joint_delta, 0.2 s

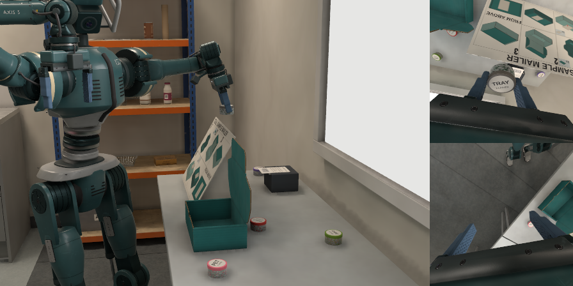R joints -6 125 24 113 128 -90 33, 348 -331 1255, 0 0 -100, 0 100 0, 110. L joints 100 76 -84 129 -95 102 -86, 374 339 1151, 21 20 -96, -69 73 0, 50. Torso joints 498. Base. Camera 1311 -1108 1414, -55 80 -22, 83 56 -1

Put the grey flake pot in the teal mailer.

L486410504525511510616492 B500500500
